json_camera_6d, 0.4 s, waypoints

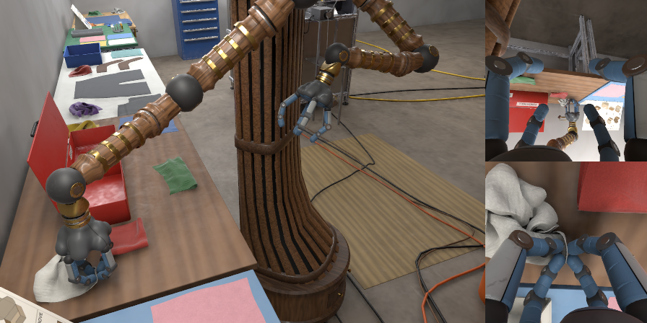R -386 298 951, 4 86 51, 94 15 -32, 14, tips 0 -19 174, 15 0 172, 0 15 172, -15 0 172. L 193 -110 1257, -44 88 14, 89 45 -3, 100, tips 0 60 179, 60 0 179, 0 -59 179, -60 0 179. Base. Camera 1599, -3 -86 -51
{"right": {"position": [-0.386, 0.298, 0.951], "rotation": [0.352, -0.486, 0.800, 0.935, 0.150, -0.321], "gripper": 0.014, "thumb": [0.000, -0.019, 0.174], "index": [0.015, 0.000, 0.172], "middle": [0.000, 0.015, 0.172], "ring": [-0.015, 0.000, 0.172]}, "left": {"position": [0.193, -0.110, 1.257], "rotation": [0.086, -0.111, 0.990, 0.891, 0.452, -0.027], "gripper": 0.100, "thumb": [0.000, 0.060, 0.179], "index": [0.060, 0.000, 0.179], "middle": [0.000, -0.059, 0.179], "ring": [-0.060, 0.000, 0.179]}, "base": [0.000, 0.000, 0.000]}

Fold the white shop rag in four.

{"right": {"position": [-0.387, 0.298, 0.951], "rotation": [0.354, -0.485, 0.800, 0.935, 0.151, -0.322], "gripper": 0.000, "thumb": [0.000, -0.014, 0.172], "index": [0.008, 0.000, 0.170], "middle": [0.000, 0.007, 0.169], "ring": [-0.008, 0.000, 0.169]}, "left": {"position": [0.194, -0.110, 1.257], "rotation": [0.086, -0.111, 0.990, 0.891, 0.453, -0.027], "gripper": 0.100, "thumb": [0.000, 0.060, 0.179], "index": [0.060, 0.000, 0.179], "middle": [0.000, -0.060, 0.179], "ring": [-0.060, 0.000, 0.179]}, "base": [0.000, 0.000, 0.000]}
